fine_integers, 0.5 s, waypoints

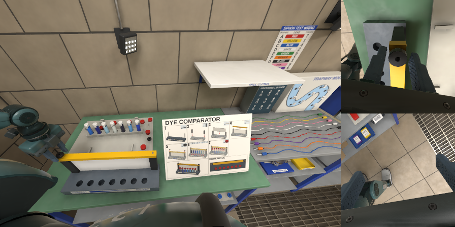R 201 -369 864, 33 1 -94, -2 -100 -1, 110. L 266 535 981, -1 0 -100, 100 8 -1, 35. Base. Head 15 40. Camera 111 22 1438, 74 20 -64, 26 -97 0
20091,-36855,86361,-30878,296,-5238,11000,26570,53486,98144,-21281,-23025,185,3519,0,0,0,2622,7002

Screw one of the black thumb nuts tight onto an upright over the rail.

20081,-36847,86363,-30878,296,-5238,11000,26569,53496,98131,-12482,-28721,145,19,-4,19,-3,2617,7011
